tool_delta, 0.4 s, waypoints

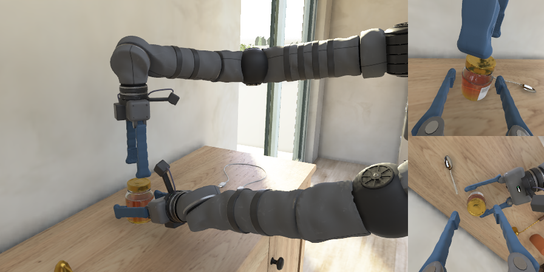R -160 300 804, 0 100 0, 42 0 -91, 87. L -159 405 802, -65 31 70, 73 -1 68, 102. Camera 445, 0 27 96, 100 0 0

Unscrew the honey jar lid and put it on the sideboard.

R500500502500500507500 L501500505500501501494
